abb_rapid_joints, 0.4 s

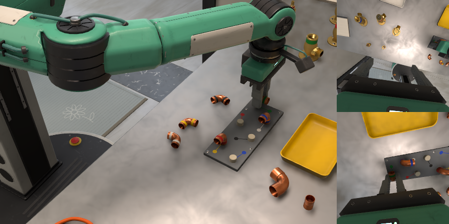R joints 89 -7 -98 54 -86 83 66, 668 127 31, 0 0 -100, -10 -100 0, 16. L joints 117 56 -104 92 105 -97 36, 603 374 245, 0 0 -100, 0 -100 0, 110. Torso joints 590. Camera 904 -583 688, -41 60 -69, 85 52 -5
T_ROB_R: MoveAbsJ [88.5,-6.6,-98.0,53.8,-86.5,82.6,65.9], vmax, fine, tool0;
T_ROB_R: g_MoveTo 16.2;
T_ROB_L: MoveAbsJ [116.6,55.7,-104.3,92.2,104.9,-97.3,35.6], vmax, fine, tool0;
T_ROB_L: g_MoveTo 110.0;
Set_torso [590.5];

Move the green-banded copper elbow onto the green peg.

T_ROB_R: MoveAbsJ [88.2,-6.9,-98.1,53.2,-86.5,82.5,65.6], vmax, fine, tool0;
T_ROB_R: g_MoveTo 0.0;
T_ROB_L: MoveAbsJ [116.5,55.7,-104.3,92.1,104.9,-97.3,35.5], vmax, fine, tool0;
